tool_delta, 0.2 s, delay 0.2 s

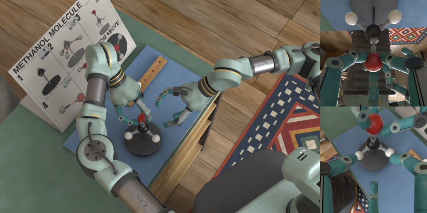R 63 1283 575, -67 71 -22, 6 35 93, 65, tips 0 -40 147, 35 20 147, -35 20 147. L -16 1259 552, 47 80 -38, 23 31 92, 27, tips 0 21 146, 18 -11 146, -20 -11 146. Base. Camera 1444, 3 91 42, 100 -3 0

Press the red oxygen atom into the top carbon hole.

R500500500500500500499t500500500i500500500m500500500 L503502504501500500485t500489495i486511493m514508493 B500500500
